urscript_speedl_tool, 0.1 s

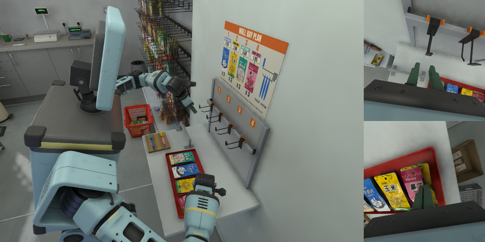R 75 830 495, -4 98 21, 17 21 -96, 1. L 67 613 938, 51 84 17, 30 1 -95, 24. Base. Camera 1674, 0 59 80, 100 0 0

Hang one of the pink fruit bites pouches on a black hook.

speedl(in_tool([0.003, -0.037, -0.132, 0.11, 0.10, -0.10]), a=5) # right
rq_move(254) # right
speedl(in_tool([0.047, -0.007, -0.176, 0.00, -0.02, -0.16]), a=5) # left
rq_move(198) # left
set_base([0.000, 0.000, 0.00])
